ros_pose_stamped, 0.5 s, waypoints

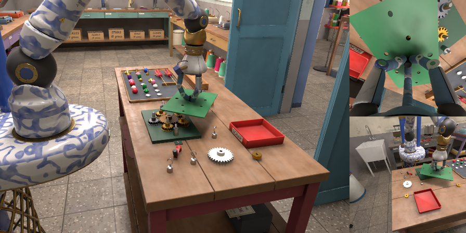R 515 96 947, -1 1 -100, -15 99 1, 11, tips 0 -11 146, 11 6 146, -14 9 147. Base. Camera 219 -740 1300, 25 87 -44, 96 -27 2
pose: {position: {x: 0.5151, y: 0.0956, z: 0.9472}, orientation: {x: 0.076, y: -0.997, z: -0.004, w: 0.005}}
gripper: {position: 0.0106}
thumb: {thumb_x: 0.0000, thumb_y: -0.0113, thumb_z: 0.1464}
index: {index_x: 0.0105, index_y: 0.0062, index_z: 0.1458}
middle: {middle_x: -0.0139, middle_y: 0.0086, middle_z: 0.1466}
base: {forward: 0.0000, left: 0.0000, turn_left: 0.000}

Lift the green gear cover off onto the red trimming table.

pose: {position: {x: 0.6178, y: 0.0991, z: 0.9343}, orientation: {x: -0.298, y: -0.955, z: -0.007, w: 0.003}}
gripper: {position: 0.0279}
thumb: {thumb_x: 0.0000, thumb_y: 0.0168, thumb_z: 0.1275}
index: {index_x: -0.0212, index_y: -0.0126, index_z: 0.1171}
middle: {middle_x: 0.0203, middle_y: -0.0133, middle_z: 0.1166}
